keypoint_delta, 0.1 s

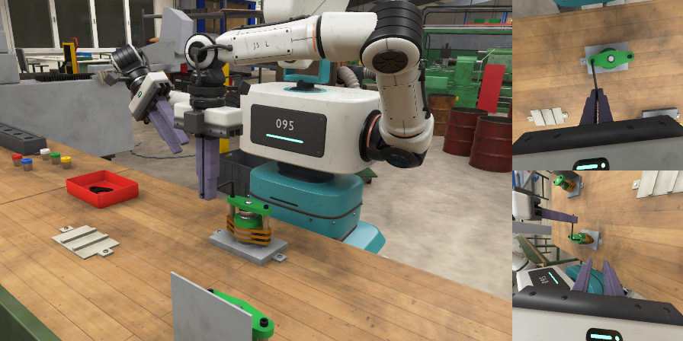R -175 244 917, 56 71 -44, -56 71 44, 26. L -86 285 716, -1 100 -2, 81 0 -59, 4. Base. Camera 418, 1 32 95, 100 -2 0

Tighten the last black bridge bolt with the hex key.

R499500499501500501501500501 L492501506492499500503499499 B500500500
